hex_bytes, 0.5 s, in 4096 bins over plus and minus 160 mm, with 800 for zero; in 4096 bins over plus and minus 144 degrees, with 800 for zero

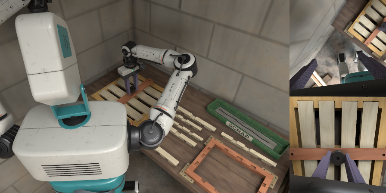R -77 788 882, 0 100 0, -77 0 -64, 40. L -392 493 790, 0 100 0, 100 0 4, 128. Base. Camera 858, -1 69 73, 100 1 0

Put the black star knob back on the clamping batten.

8028018047FE800B74C43800800800800800800000800800800
